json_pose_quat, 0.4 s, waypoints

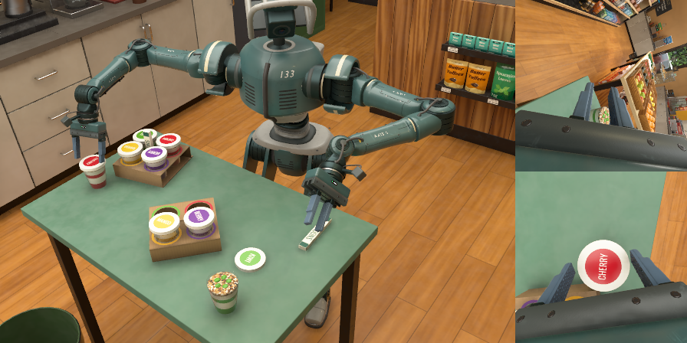R 403 -546 121, 34 3 -94, 7 -100 0, 87. L 588 307 239, 91 -1 -41, 31 -66 69, 24. Base. Camera 1454 597 1048, -73 -36 -58, -40 91 -6
{"right": {"position": [0.403, -0.546, 0.121], "rotation": [0.007, -0.984, -0.035, -0.173], "gripper": 0.087}, "left": {"position": [0.588, 0.307, 0.239], "rotation": [0.226, 0.767, 0.345, 0.491], "gripper": 0.024}, "base": [0.000, 0.000, 0.000]}

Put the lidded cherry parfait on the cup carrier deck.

{"right": {"position": [0.403, -0.546, 0.120], "gripper": 0.100}, "left": {"position": [0.588, 0.307, 0.238]}}
